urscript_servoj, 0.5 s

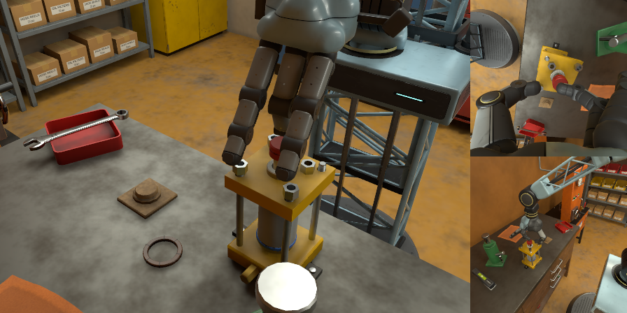R joints -5 9 8 115 -2 52 4, 592 122 1117, 7 1 -100, 98 18 7, 26, tips 0 -26 158, 30 124 157, 0 24 160, -30 123 158. Torso joints 491. Base. Camera 1010 342 1398, -65 -49 -58, -61 79 0
servoj([-0.0918, 0.1605, 0.1480, 2.0099, -0.0323, 0.9057, 0.0725])
rq_move(211)
set_thumb([0.000, -0.026, 0.158])
set_index([0.030, 0.124, 0.157])
set_middle([0.000, 0.024, 0.160])
set_ring([-0.030, 0.123, 0.158])
set_torso([0.491])
set_base([0.000, 0.000, 0.0000])

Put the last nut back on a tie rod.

servoj([-0.0419, 0.2117, 0.2230, 2.0127, -0.0076, 0.8628, -0.4576])
set_ring([-0.030, 0.126, 0.156])
set_base([0.000, 0.000, 0.0004])
